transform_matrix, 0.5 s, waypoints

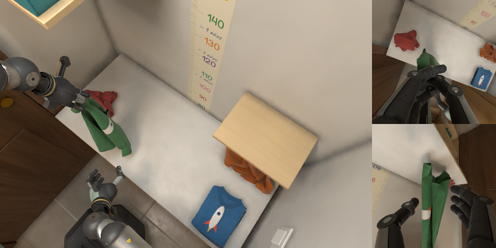R 431 36 252, 52 57 -63, -81 55 -18, 66, tips 0 -41 145, 23 42 146, 0 43 147, -23 42 147. L 558 183 492, 26 0 -97, 32 -95 8, 0, tips 0 -8 141, 23 14 139, 0 -19 152, -23 13 139. Base. Camera 494 -283 1176, 28 21 -94, 61 -79 1
right matrix: -0.248 -0.815 0.524 0.431 -0.611 0.552 0.567 0.036 -0.751 -0.179 -0.635 0.252; gripper: 0.066; thumb: 0.000 -0.041 0.145; index: 0.023 0.042 0.146; middle: 0.000 0.043 0.147; ring: -0.023 0.042 0.147
left matrix: 0.913 0.316 0.258 0.558 0.327 -0.945 0.000 0.183 0.244 0.085 -0.966 0.492; gripper: 0.000; thumb: 0.000 -0.008 0.141; index: 0.023 0.014 0.139; middle: 0.000 -0.019 0.152; ring: -0.023 0.013 0.139
base: 0.000 0.000 0.000

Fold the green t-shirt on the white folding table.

right matrix: -0.422 -0.612 0.669 0.423 -0.445 0.783 0.436 0.065 -0.790 -0.114 -0.602 0.243; gripper: 0.060; thumb: 0.000 -0.038 0.145; index: 0.023 0.038 0.146; middle: 0.000 0.039 0.147; ring: -0.023 0.039 0.147
left matrix: 0.913 0.315 0.258 0.558 0.327 -0.945 0.000 0.183 0.244 0.084 -0.966 0.492; thumb: 0.000 -0.025 0.127; middle: 0.000 0.017 0.136; ring: -0.023 0.012 0.139
